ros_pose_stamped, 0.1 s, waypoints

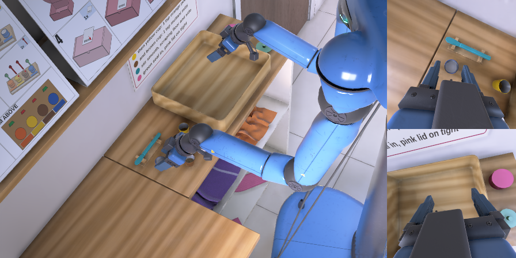R 495 -367 116, 60 -22 -77, -34 -94 0, 94. L 598 76 45, 64 -5 -76, -8 -100 0, 54. Base. Camera 139 1037 1554, 20 -57 -79, -97 -21 -10
right_pose: {position: {x: 0.4946, y: -0.3666, z: 0.1162}, orientation: {x: 0.926, y: -0.162, z: 0.336, w: 0.059}}
right_gripper: {position: 0.0940}
left_pose: {position: {x: 0.5977, y: 0.0757, z: 0.0446}, orientation: {x: 0.939, y: -0.039, z: 0.342, w: 0.015}}
left_gripper: {position: 0.0540}
base: {forward: 0.0000, left: 0.0000, turn_left: 0.000}

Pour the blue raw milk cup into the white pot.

right_pose: {position: {x: 0.4945, y: -0.3665, z: 0.1163}, orientation: {x: 0.926, y: -0.162, z: 0.336, w: 0.059}}
left_pose: {position: {x: 0.6103, y: 0.0744, z: 0.0266}, orientation: {x: 0.939, y: -0.040, z: 0.340, w: 0.017}}
base: {forward: 0.0003, left: 0.0003, turn_left: -0.001}
